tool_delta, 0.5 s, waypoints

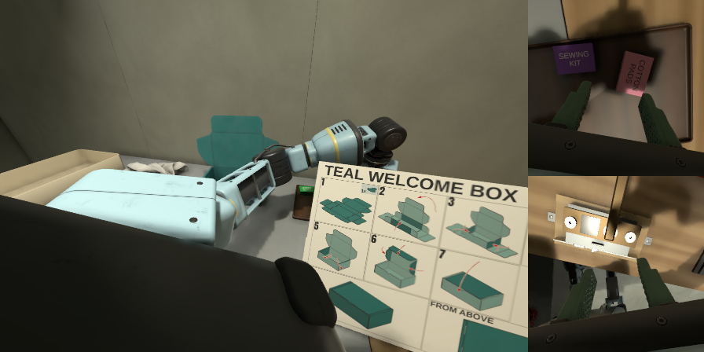R 230 163 -257, 0 100 1, 22 1 -98, 50. L 346 336 498, 13 97 20, 83 0 -55, 58. Base. Head 77 30. Camera 1212, 0 50 87, 100 0 0

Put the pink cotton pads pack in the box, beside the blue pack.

R500500500 L509522505499501503500 B500500500 E499500
